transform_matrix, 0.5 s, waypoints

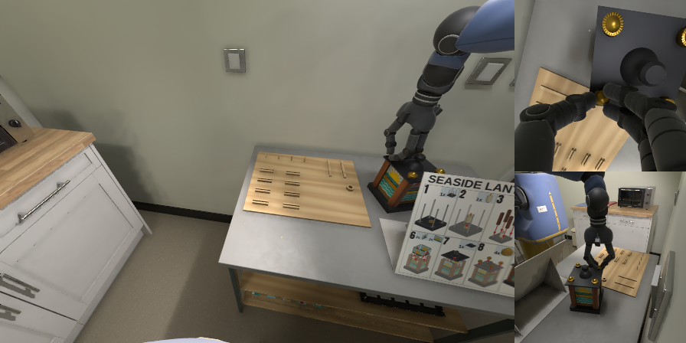R 811 -252 190, 0 1 -100, -86 -50 0, 8, tips 0 -16 176, 15 13 177, -15 15 177. Base. Camera 135 21 612, 70 24 -68, 32 -95 0
matrix: 0.505 -0.863 -0.002 0.811 -0.863 -0.505 0.006 -0.252 -0.006 -0.001 -1.000 0.190; gripper: 0.008; thumb: 0.000 -0.016 0.176; index: 0.015 0.013 0.177; middle: -0.015 0.015 0.177
base: 0.000 0.000 0.000

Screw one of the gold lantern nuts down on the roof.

matrix: -0.456 -0.890 0.000 0.811 -0.890 0.456 0.005 -0.254 -0.005 0.002 -1.000 0.187; gripper: 0.005; thumb: 0.000 -0.015 0.175; index: 0.015 0.012 0.177; middle: -0.015 0.014 0.177
